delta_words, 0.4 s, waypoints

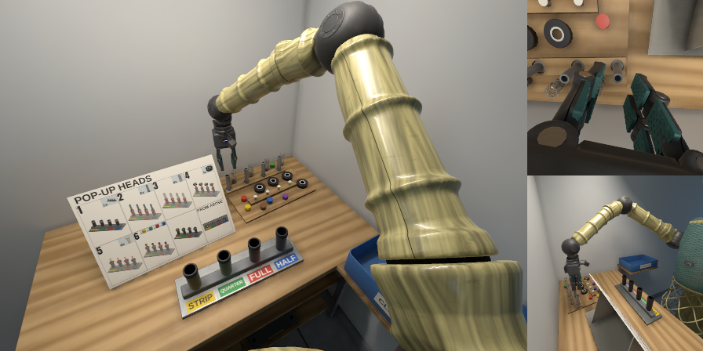R -146 547 761, 1 100 -1, -97 1 -25, 36. Base. Camera 712, 0 63 78, 100 0 0

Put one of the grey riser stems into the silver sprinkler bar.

R left 7 down 57 away 5 tipaway 1
